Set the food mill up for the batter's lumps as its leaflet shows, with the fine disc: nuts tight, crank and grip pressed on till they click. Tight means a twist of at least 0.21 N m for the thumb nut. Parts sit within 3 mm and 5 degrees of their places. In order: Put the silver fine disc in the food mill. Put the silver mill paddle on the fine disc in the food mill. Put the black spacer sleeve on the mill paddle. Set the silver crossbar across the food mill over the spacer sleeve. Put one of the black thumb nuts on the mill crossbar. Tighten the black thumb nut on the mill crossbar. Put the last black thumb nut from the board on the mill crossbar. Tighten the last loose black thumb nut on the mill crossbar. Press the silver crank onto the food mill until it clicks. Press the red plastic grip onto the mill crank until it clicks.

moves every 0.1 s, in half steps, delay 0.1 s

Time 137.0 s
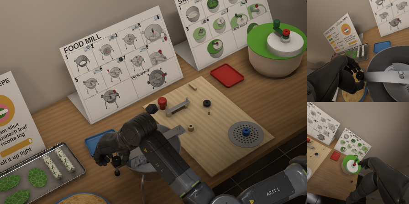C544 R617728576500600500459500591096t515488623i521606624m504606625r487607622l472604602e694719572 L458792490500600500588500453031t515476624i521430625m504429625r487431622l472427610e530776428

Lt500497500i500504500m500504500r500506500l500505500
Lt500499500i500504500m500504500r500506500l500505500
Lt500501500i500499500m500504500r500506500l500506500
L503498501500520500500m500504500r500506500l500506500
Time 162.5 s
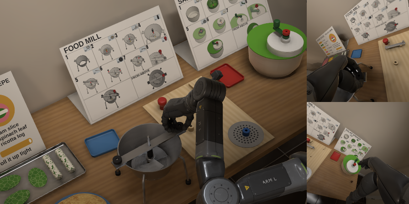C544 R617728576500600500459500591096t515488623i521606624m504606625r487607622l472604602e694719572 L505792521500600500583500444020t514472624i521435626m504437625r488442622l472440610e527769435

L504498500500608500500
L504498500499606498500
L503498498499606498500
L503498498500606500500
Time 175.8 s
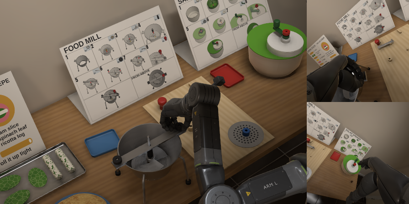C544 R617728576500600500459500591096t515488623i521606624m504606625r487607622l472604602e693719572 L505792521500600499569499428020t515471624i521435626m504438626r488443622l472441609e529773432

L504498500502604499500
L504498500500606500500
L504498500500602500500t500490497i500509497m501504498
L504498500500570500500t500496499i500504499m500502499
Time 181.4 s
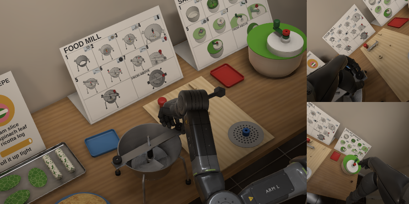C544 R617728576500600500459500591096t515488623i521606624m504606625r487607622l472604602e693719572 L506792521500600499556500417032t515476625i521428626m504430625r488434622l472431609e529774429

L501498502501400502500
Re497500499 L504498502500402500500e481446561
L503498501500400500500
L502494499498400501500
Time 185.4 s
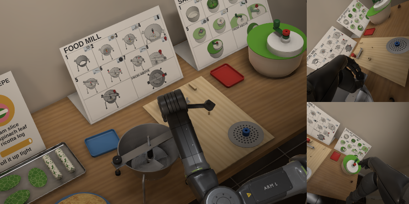C544 R617728576500600500459500591096t515488623i521606624m504606625r487607622l472604602e693719572 L505793521500600499507499400024t514473624i521432625m504435625r488440622l472439609e529774430

L503496501500392500500
L503496501501390502500i500499500m500497500r500494500l500494500
L503498501501390502500i500501500r500493500l500493500
Re497500499 L501498502500390500500e478442565
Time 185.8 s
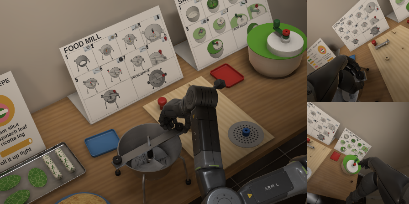C544 R617728576500600500459500591096t515488623i521606624m504606625r487607622l472604602e693719572 L505793521500600500577500436032t514476624i521429625m504431625r488435622l472433609e528772432

L501498502497388499500t501500500
L502494499498388501500
L504498500498398501500e494434583
L503498501497408499500e504426572
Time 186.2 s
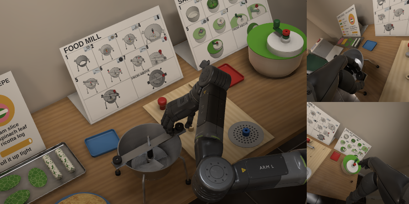C544 R617728576500600500459500591096t515488623i521606624m504606625r487607622l472604602e693719572 L505793521500600501599500513032t515477624i521430625m504430625r488429622l472427609e524759447

L502496499497412499500e515414568
L503494498499404498500e525410572
L503494498500402500500t500497500i500502500m500503500r500504499l500503500e528424570
L503496498499428503500t500495500i500505500m500505500r500506499l500505500e521454550
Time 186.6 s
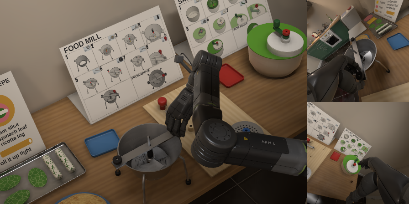C544 R617728576500600500459500591096t515488623i521606624m504606625r487607622l472604602e693719572 L505793521501600500567499574032t515477624i521430625m504430625r488429622l472427609e527742462

L502498499498460501500m500505500l500505500
L501496497500482500500t500496500i500505500m500505500r500504500l501505500e504494514
L502498496500492500500t500501500i499500500m500505500r500504500l501506500
Li500499500m500505500r500504500l500505500
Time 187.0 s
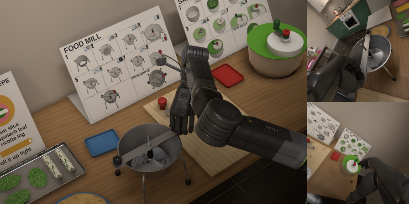C544 R617728576500600500459500591096t515488623i521606624m504606625r487607622l472604602e693719572 L505793521500600500536500593024t514473624i521434625m504435625r488435621l472433609e530736470

Lm500505500r500504500l500505500
L503496501t500499500i500501500m500501500r500504500
Lt501494499i500503499m500501499
Lt501492498i500504499
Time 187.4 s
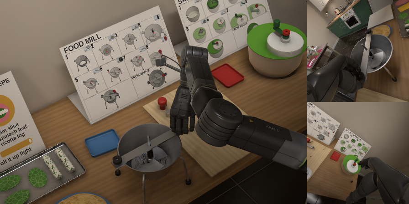C544 R617728576500600500459500591096t515488623i521606624m504606625r487607622l472604602e693719572 L506793521500600500535500594024t515475624i521433625m504439626r488440621l472439609e530736470

Lt501493499m500502499
L502498499500524500500t501489497i500506499m500504498
L502498499500564500500t502481494i499510497m500507497e485528455
L502498499502592499500t502475492i499513496m501508497e476554430
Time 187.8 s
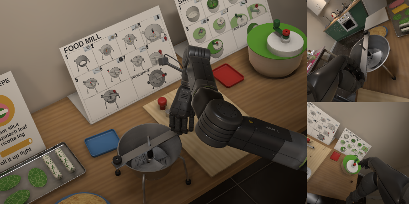C544 R617728576500600500459500591096t515488623i521606624m504606625r487607622l472604602e693719572 L506793521500600499547501588020t515472624i521435625m504439625r488441621l473440609e530736469

L501498497502602499500t502475491i499515495m501508496e476572421
L502496499500604500500t502472489i500517494m501509496e481582418
L502498499501604502500t503469487i500518493m501510495
L503498501501604502500t503468486i499519493e498586419
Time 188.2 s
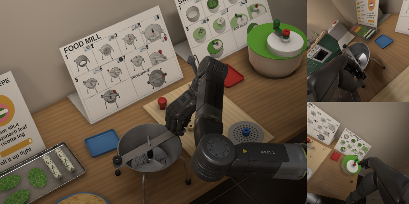C544 R617728576500600500459500591096t515488623i521606624m504606625r487607622l472604602e693719572 L506793521501600500595500532018t515470624i521435625m504439625r488441621l473440609e525750453

L501496502500604500500
L501496502500596500500m500511495
L504496502501584502500
L504496502501558502500
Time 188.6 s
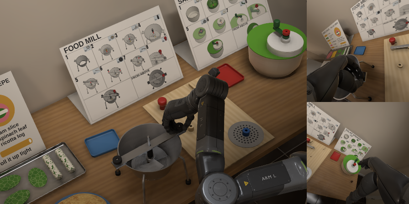C544 R617728575500600500459500591096t515488623i521606624m504606625r487607622l472604602e693719572 L505793521500600500592500460018t514470623i521435625m503439625r488441621l473440609e526767437

L504496502500528500500t503476491i500516495m501508497
Lt502477492
L504496502t503474490i500518494m502509496
Lt503470487i499519493m501510495
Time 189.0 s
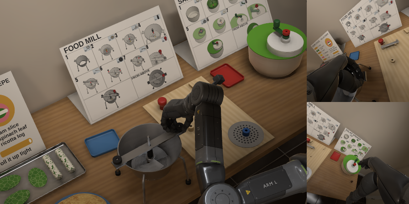C544 R617728576500600500459500591096t515488623i521606624m504606625r487607622l472604602e693719572 L505793521499600500582500443018t515470624i521434625m503439625r488441621l473440609e528771433

L504496502500514500500t503468487i499520493
L505496504500538500500
L507496503499556498500
L507496503499562498500
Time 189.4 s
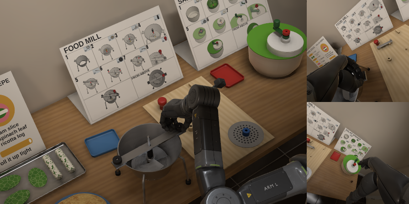C544 R617728576500600500459500591096t515488623i521606624m504606625r487607622l472604602e693719573 L505793521499600500570501429018t515470624i521434625m503440625r488441621l473440609e529773431

L507498503500566500500
L509496504500568500500
L509496504499556498500
L509496504499528498500t500470487i500522492m502509496
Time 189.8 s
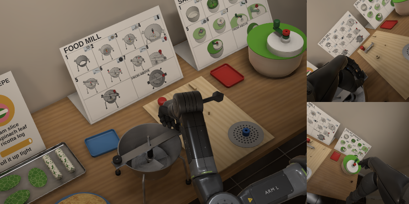C544 R617728576500600500459500591096t515488623i521606624m504606625r487607622l472604602e693719573 L505793521499600500530500405017t518469624i520434625m503441624r488441621l473440609e530775429

hold
hold
Lt497469487
L510496501499508498500
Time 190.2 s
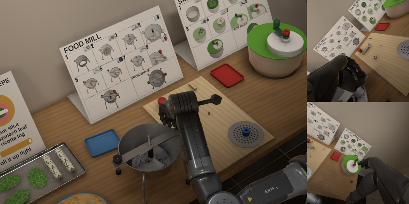C544 R617728576500600500459500591096t515488623i521606624m504606625r487607622l472604602e694719573 L505793521499600500524500403017t518470624i522434625m504441624r488441621l473440609e530775429

L510496501499522498500
L510498501499532498500
L510496501499536498500
L510496501499532498500t496469487m501508497
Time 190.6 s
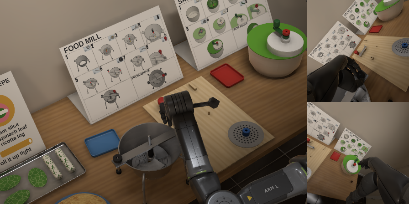C544 R617728576500600500459500591096t515488623i521606624m504606625r487607622l472604602e694719573 L505793521499600501509501400017t518470624i522434625m504441624r488441621l473440609e529775430

L510496501499518498500
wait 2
Lt497478492i499516495m500505498
Lt498493498i500505499m500502499
Lt500501500i500499500m500499500r500499500l500499500
Lt500501500i500499500m501498500r500498500l500498500
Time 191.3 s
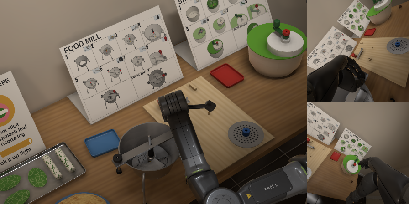C544 R617728576500600500459500591096t515488623i521606624m504606625r487607622l472604602e694719573 L506793521500600501498501400018t519470624i522433626m504441625r488441621l473440609e529773431

Lt499501500i500498500m501498500r500497500l500497500
L507498500t499501500i500498500m500498500r500497500l500497500
Lt499505500i500494500m500492500r500492500l500492500
Lt498510500i500492500m500489499r500487500l499487500
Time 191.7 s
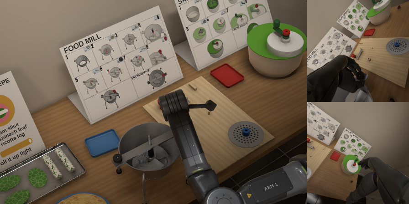C544 R617728576500600500459500591096t515488623i521606624m504606625r487607622l472604602e693719573 L506792522500600501498501400024t518473624i522431626m504437625r488439621l473437609e529773431

Lt497508500i499495500m500488500l500489500
Lt498504500i499499500m500494500r500493500l500493500
hold
Lt499499500
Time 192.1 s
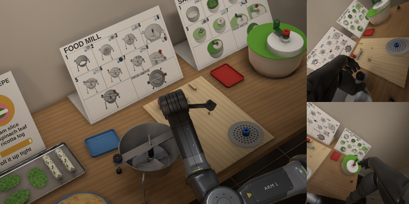C544 R617728576500600500459500591096t515488623i521606624m504606625r487607622l472604602e693719572 L506792522500600500497500400042t516482624i521425626m504425625r488426621l472424609e529773431

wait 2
L502486499
L502472503t500502500i500498500m500498500r500498500l500498500
L498460524501494502500
L491456547501486502500t500502500r500498500l500497500
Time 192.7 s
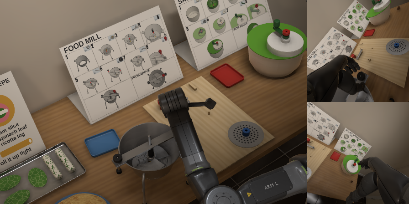C544 R617728576500600500459500591096t515488623i521606624m504606625r487607622l472604602e693719572 L506791522500600500497500400041t515481624i521425626m504425625r488425621l472424609e528772432

L486478574498480501500t500503500i500497500m500497500r500496500l500496500
L482504590500476500500t500503500r500497500
L481526593500472500500e491452559
L481538593501470502500
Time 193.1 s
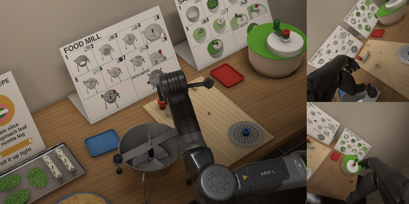C544 R617728576500600500459500591096t515488623i521606624m504606625r487607622l472604602e693719572 L503786536500600500511500401048t515484624i521422626m504421625r488421621l472419610e525763443

L479544590501470502500
L483550588501472502500
L482550586501474502500
L482550586503474501500
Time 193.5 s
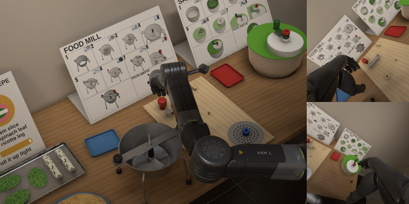C544 R617728576500600500459500591096t515488623i521606624m504606625r487607622l472604602e693719572 L498795556500600499532499405049t515485624i521421626m504421625r488421621l472418610e524754458

L482550586503474501500e508488591
L482550583501474502500e513494595
L485548577502476503500e516500593
L488546566501478502500
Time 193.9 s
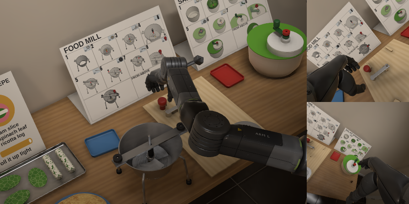C544 R617728576500600500459500591096t515488623i521606624m504606625r487607622l472604602e693719572 L494807575501600499549499413049t515485624i521421626m504421625r488421621l472418610e525752478

L492536540501486502500
L495526519
L499512505
hold
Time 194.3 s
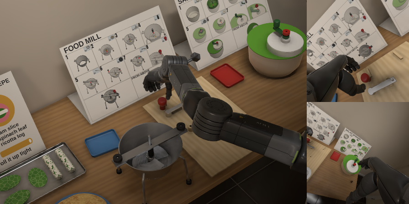C544 R617728576500600500459500591096t515488623i521606624m504606625r487607622l472604602e693719572 L492815585500600499558499419049t515485624i521421626m504421625r488421621l472418610e528754490

L503498498
hold
L502500499t500499500i500501500m500501500r500501500l500501500
L502508499
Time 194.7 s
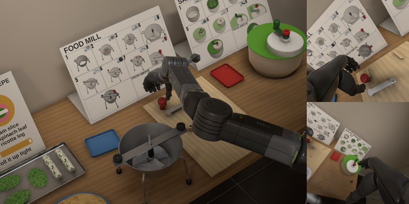C544 R617728576500600500459500591096t515488623i521606624m504606625r487607622l472604602e693719572 L492816585500600500558500418049t515485624i521421626m504421625r488421621l472418610e528755491

L503518498m501500500
L503528498t500499500m500501500r500501500l500501500
L502534499e496528505
L502532499e496528505
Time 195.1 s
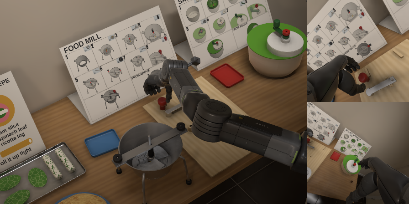C544 R617728576500600500459500591096t515488623i521606624m504606625r487607622l472604602e693719572 L492820585500600500558500418048t515484624i521422626m504422625r488421621l472419610e528756491

L503524498
L503510498
hold
hold
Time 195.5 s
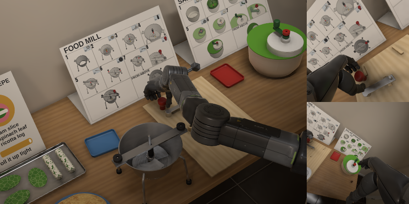C544 R617728576500600500459500591096t515488623i521606624m504606625r487607622l472604602e693719572 L491826585500600500558500419047t515484624i521422626m504422625r488422621l472420610e527760491

Lt500497500i500504500m500503500r500502500l500502500
Lt500495500i500506500m500505500r500505500l500504500
Li500506500m500505500
Lt500496500i500507500m500505500r500505500l500504500
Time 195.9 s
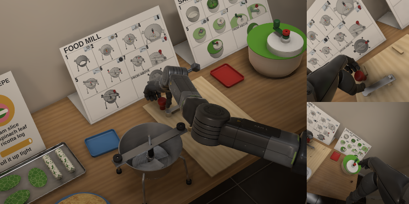C544 R617728576500600500459500591096t515488623i521606624m504606625r487607622l472604602e693719572 L491826585500600500558500419041t515482624i521425626m504425625r488424621l472422610e527760491

Lt500496500i500507500m500505500r500504500l500504500
Lt500496500i500507500m500505500r500504500l500504500
Lt500496500i500507499m500505500r500504500l500504500
Lt500501500i500502499m500505500r500504500l501505500
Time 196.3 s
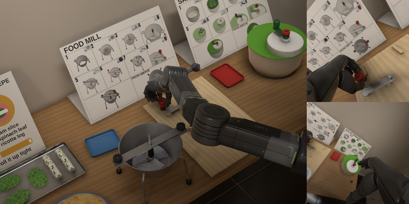C544 R617728576500600500459500591096t515488623i521606624m504606625r487607622l472604602e693719572 L491826585500600500558500419030t515478625i521433626m504431625r488430621l472427609e527760491

Lm500505500r500504500l501505500
Lm500502500r500504500l500505500
L503494501t501491499i500504500m500499500r500507500l500507500
L503486501t501486497i500506499m500500499
